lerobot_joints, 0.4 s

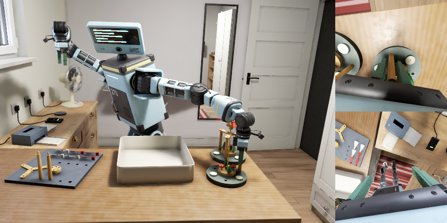R joints 138 28 -77 89 -60 115 -109, 412 -132 490, 0 0 -100, 0 -100 0, 110. L joints 111 124 -117 36 109 -74 -141, -157 842 88, -1 0 -100, 77 64 0, 29. Torso joints 472. Base. Camera 864 1630 666, -56 -78 -27, -82 58 3
{"right_j1.pos": 138.3, "right_j2.pos": 27.8, "right_j3.pos": -77.5, "right_j4.pos": 89.4, "right_j5.pos": -60.5, "right_j6.pos": 115.0, "right_j7.pos": -108.8, "right_grip.pos": 100, "left_j1.pos": 111.0, "left_j2.pos": 124.0, "left_j3.pos": -117.3, "left_j4.pos": 35.6, "left_j5.pos": 108.9, "left_j6.pos": -74.3, "left_j7.pos": -140.7, "left_grip.pos": 27, "t1.pos": 472.4, "forward.pos": 0.0, "left.pos": 0.0, "turn_left.pos": 0.0}

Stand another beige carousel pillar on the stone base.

{"right_j1.pos": 138.3, "right_j2.pos": 27.8, "right_j3.pos": -77.5, "right_j4.pos": 89.4, "right_j5.pos": -60.5, "right_j6.pos": 115.0, "right_j7.pos": -108.8, "right_grip.pos": 100, "left_j1.pos": 102.0, "left_j2.pos": 125.4, "left_j3.pos": -112.0, "left_j4.pos": 39.7, "left_j5.pos": 112.8, "left_j6.pos": -75.8, "left_j7.pos": -139.4, "left_grip.pos": 27, "t1.pos": 472.4, "forward.pos": -0.1, "left.pos": -0.1, "turn_left.pos": 0.0}
